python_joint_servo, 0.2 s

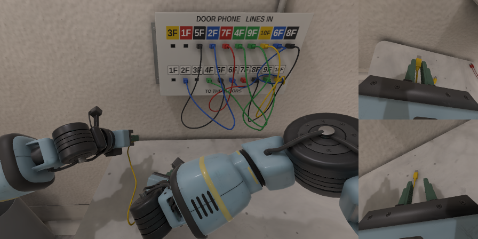R joints 132 -3 -119 100 40 -92 -50, 573 22 792, 85 -18 -50, -24 -97 -6, 28. L joints 103 49 -67 113 -140 59 68, 651 182 879, 79 -28 -55, -14 -95 28, 14. Torso joints 283. Base. Head 2 31. Camera 241 3 1207, 86 3 -51, 3 -100 0
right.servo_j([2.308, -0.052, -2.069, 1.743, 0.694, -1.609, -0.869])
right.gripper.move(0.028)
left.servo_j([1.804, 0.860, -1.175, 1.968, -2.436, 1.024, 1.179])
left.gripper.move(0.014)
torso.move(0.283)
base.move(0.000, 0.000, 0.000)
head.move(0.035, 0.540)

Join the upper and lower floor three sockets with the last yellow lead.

right.servo_j([2.281, -0.115, -2.034, 1.631, 0.756, -1.657, -0.875])
left.servo_j([1.807, 0.862, -1.176, 1.962, -2.408, 1.023, 1.164])
left.gripper.move(0.000)
